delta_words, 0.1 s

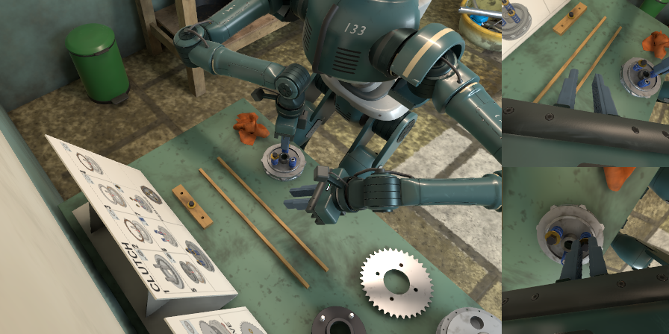R 92 828 674, 0 100 -1, 24 1 97, 11. L 93 761 463, -69 64 33, 44 1 90, 22. Base. Camera 889, 0 81 58, 100 0 0

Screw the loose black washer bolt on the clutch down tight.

R left 1 down 13 cw 1 close 11 L left 1 near 1 tipaway 0 B500500500
